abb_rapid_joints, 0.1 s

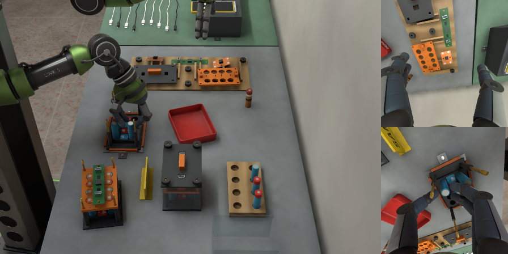R joints -36 -16 115 -24 -74 -134, 356 -66 82, -9 2 -100, -99 14 9, 21, tips 0 -19 145, 12 19 146, -12 19 146. L joints 6 7 106 -40 -101 -113, 502 335 173, 0 0 -100, 9 100 0, 126, tips 0 75 145, 12 -74 147, -12 -74 147. Torso joints 783. Base. Camera 705 -1015 1004, -14 71 -69, 98 19 0
T_ROB_R: MoveAbsJ [-35.7,-16.3,115.4,-24.4,-73.6,-134.2], vmax, fine, tool0;
T_ROB_R: g_MoveTo 21.2;
T_ROB_R: Set_thumb [0.0,-19.5,144.8];
T_ROB_R: Set_index [11.5,18.7,146.3];
T_ROB_R: Set_middle [-11.5,19.0,146.4];
T_ROB_L: MoveAbsJ [6.1,7.5,105.6,-39.9,-100.7,-113.0], vmax, fine, tool0;
T_ROB_L: g_MoveTo 126.1;
T_ROB_L: Set_thumb [0.0,75.2,145.4];
T_ROB_L: Set_index [11.5,-74.1,146.5];
T_ROB_L: Set_middle [-11.5,-74.1,146.5];
Set_torso [783.3];
Set_base [0.0,0.0,0.0];

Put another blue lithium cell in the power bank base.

T_ROB_R: MoveAbsJ [-33.8,-14.6,120.7,-22.9,-79.3,-138.9], vmax, fine, tool0;
T_ROB_R: g_MoveTo 22.3;
T_ROB_R: Set_thumb [0.0,-20.0,144.8];
T_ROB_R: Set_index [11.5,18.7,146.2];
T_ROB_R: Set_middle [-11.5,19.1,146.4];
Set_base [-0.1,0.0,0.0];
